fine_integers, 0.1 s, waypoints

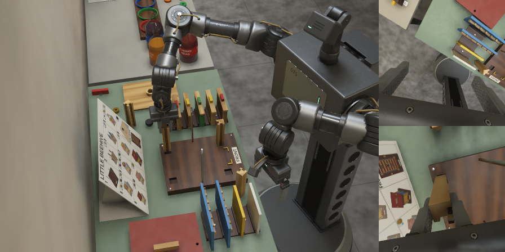R 535 -325 930, 0 0 -100, -94 33 0, 29. L 464 259 1197, 0 0 -100, 0 -100 0, 110. Base. Camera 1062 911 2382, -31 -61 -73, -87 49 -3
53454,-32455,92976,-18163,25608,-15,2937,46449,25929,119704,-31414,-7,8,11000,0,0,0

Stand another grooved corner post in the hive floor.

53485,-32465,90960,-18113,25605,-18,43,46502,26005,119660,-31416,-7,9,11000,0,0,4
